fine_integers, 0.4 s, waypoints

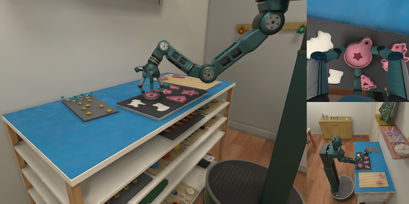R 504 330 817, 0 0 -100, -34 -94 0, 72, tips 0 -44 152, 38 22 152, -39 22 152. Base. Camera -126 1043 1115, 61 -71 -34, -76 -65 -1
50436,32988,81670,-30925,5432,38,7153,0,-4356,15204,3818,2204,15195,-3858,2228,15218,0,0,0

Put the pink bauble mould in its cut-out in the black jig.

50437,33010,81107,-30923,5437,38,7392,0,-4489,15201,3937,2315,15198,-3975,2337,15220,0,0,0
